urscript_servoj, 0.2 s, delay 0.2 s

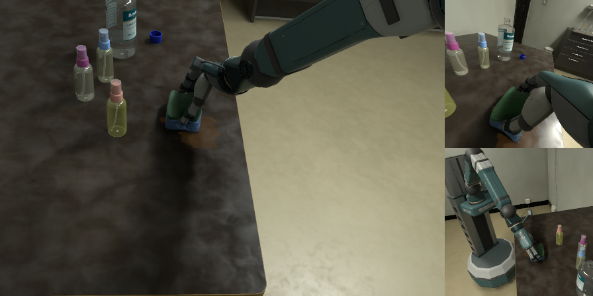R joints 13 43 96 -2 43, 718 -122 23, 32 35 -88, 69 -72 -4, 68, tips 16 4 124, 21 86 125, 4 87 125. Torso joints 473. Camera 238 447 621, 40 -61 -68, -76 -64 12
servoj([0.2348, 0.7434, 1.6795, -0.0393, 0.7503])
rq_move(76)
set_thumb([0.016, 0.004, 0.124])
set_index([0.021, 0.086, 0.125])
set_middle([0.004, 0.087, 0.125])
set_torso([0.473])

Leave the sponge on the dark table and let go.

servoj([0.2597, 0.6145, 1.9473, -0.1861, 0.7485])
rq_move(116)
set_thumb([0.015, 0.012, 0.124])
set_index([0.021, 0.082, 0.125])
set_middle([0.004, 0.084, 0.125])
